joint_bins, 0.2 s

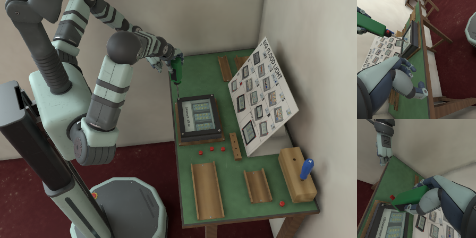R joints 147 -11 44 101 18 -7 -12, 481 104 1022, 6 -5 -100, 77 63 2, 36, tips 10 11 105, 19 60 106, 4 60 106, -11 60 102. L joints 129 41 -7 98 -25 -30 -110, 474 305 853, 20 -3 -98, -16 99 -6, 20, tips 14 -17 90, 14 -62 91, 5 -37 62, -8 -34 56. Torso joints 711. Base. Camera 104 -803 1869, 24 59 -77, 88 -46 -8

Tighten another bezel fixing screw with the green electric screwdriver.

127 127 128 128 128 129 128 66 128 128 128 128 128 128 128 128 128 128 128 128 128 128 128 128 128 128 128 62 128 128 128 128 128 128 128 128 128 128 128 128 128 128 128 128
